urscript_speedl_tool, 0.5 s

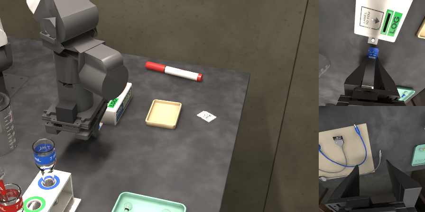R -166 452 173, 0 100 5, 22 -5 97, 75. L -117 552 706, -1 100 1, 97 1 -25, 23. Camera 579, 1 57 82, 100 -2 0

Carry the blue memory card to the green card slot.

speedl(in_tool([0.000, 0.000, 0.000, 0.00, 0.00, 0.00]), a=5) # right
rq_move(0) # right
speedl(in_tool([0.000, -0.001, 0.017, 0.00, 0.00, 0.00]), a=5) # left
rq_move(181) # left
